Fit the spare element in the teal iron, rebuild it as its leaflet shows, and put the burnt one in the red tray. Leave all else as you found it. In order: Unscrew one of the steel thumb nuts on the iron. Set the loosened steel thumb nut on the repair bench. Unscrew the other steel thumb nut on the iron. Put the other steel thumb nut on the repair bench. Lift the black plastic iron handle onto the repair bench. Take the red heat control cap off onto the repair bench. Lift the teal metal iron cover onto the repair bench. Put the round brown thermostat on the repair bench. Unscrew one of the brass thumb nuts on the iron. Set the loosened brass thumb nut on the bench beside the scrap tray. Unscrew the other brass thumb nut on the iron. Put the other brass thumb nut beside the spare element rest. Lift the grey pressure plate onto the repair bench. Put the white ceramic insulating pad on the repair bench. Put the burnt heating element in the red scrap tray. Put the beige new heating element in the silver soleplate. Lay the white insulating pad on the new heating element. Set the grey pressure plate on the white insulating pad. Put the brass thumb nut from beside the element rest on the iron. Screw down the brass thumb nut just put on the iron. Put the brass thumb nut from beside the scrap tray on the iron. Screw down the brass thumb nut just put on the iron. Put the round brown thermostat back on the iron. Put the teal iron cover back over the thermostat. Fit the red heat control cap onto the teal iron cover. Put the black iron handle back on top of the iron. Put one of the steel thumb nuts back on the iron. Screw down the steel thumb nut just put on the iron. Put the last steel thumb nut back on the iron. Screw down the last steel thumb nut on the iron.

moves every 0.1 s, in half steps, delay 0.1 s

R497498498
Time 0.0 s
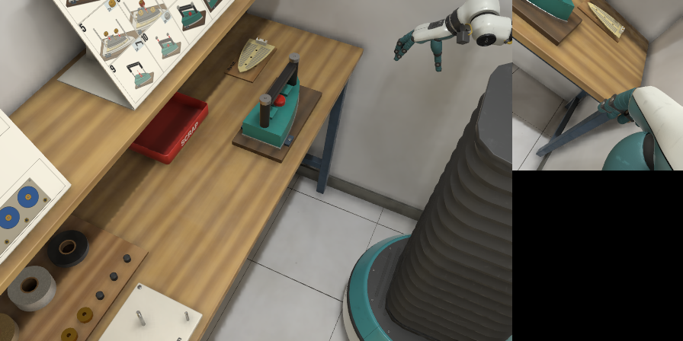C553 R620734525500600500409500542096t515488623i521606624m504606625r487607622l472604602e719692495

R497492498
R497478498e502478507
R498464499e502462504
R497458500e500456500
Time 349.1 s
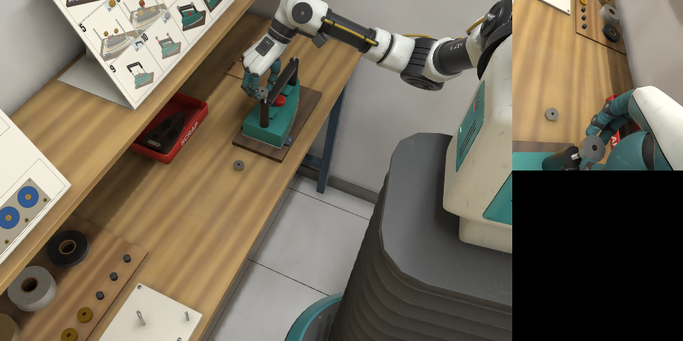C553 R512716474499600501424500435022t515528624i523565625m506564624r490542556l478542551e601683463

hold
hold
hold
R501502498
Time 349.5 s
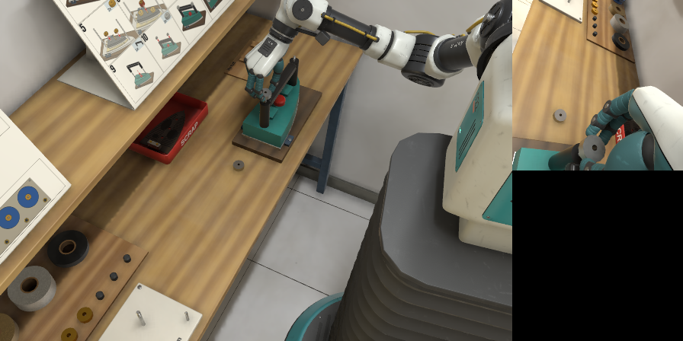C553 R512717474500600499426499433022t515528624i523565625m506564624r490542556l478542551e601683463

R501506498
R502510497
R501510498
R500512497
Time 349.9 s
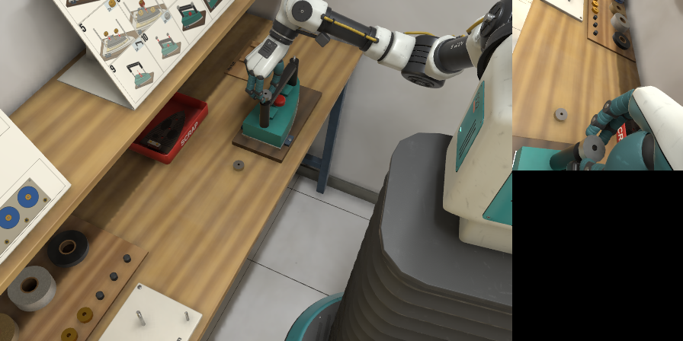C553 R512719474500600499426499433022t515528624i523565625m506564624r490542556l478542551e601683463

R500512497
R502508497
hold
R502498497503500500500
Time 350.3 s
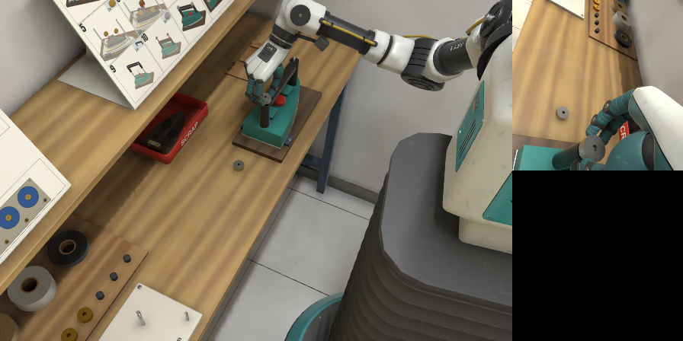C553 R512721474500600499426499433022t515528624i523565625m506564624r490542556l478542551e601684462

hold
hold
hold
R501498498500532500500
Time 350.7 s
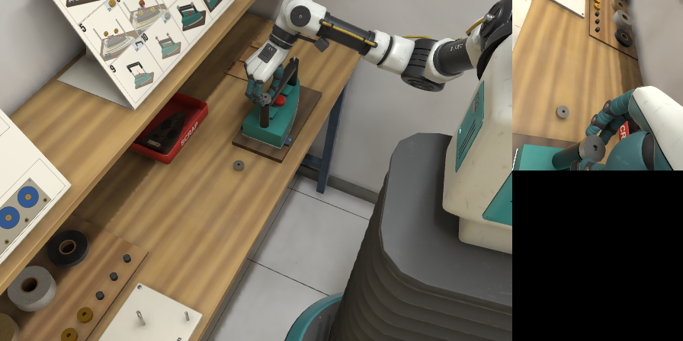C553 R512721474500600500425500433022t515528624i523565625m506564624r490542556l478542551e601684462

R501498498500566500500
R502498497500586500500m500495499r500501500
R502498497500590500500
R500498497502590501500
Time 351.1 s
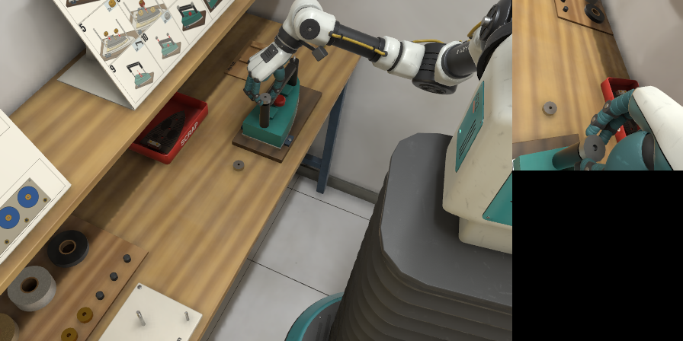C553 R512721474500600500407500463022t514528624i524565625m506565625r490542556l478542551e608686460

R500498497502584501500
R500498497502556501500
hold
hold
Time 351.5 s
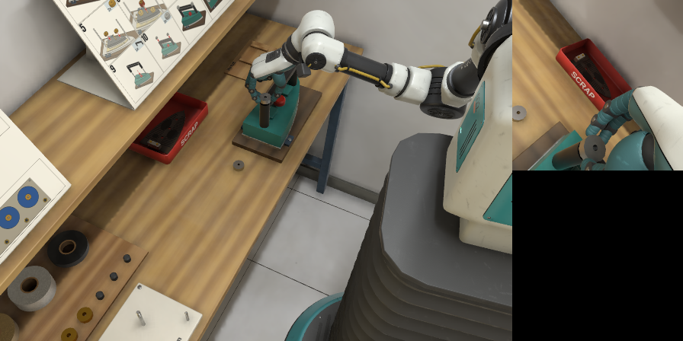C553 R512721474499600500401499516022t514528624i524565625m506565625r490543556l478542551e610694448

Rt504514497i498489497m500494498
hold
R500500497t502507498i499494498m500497499
R498502499t499500500i501500500m500501500
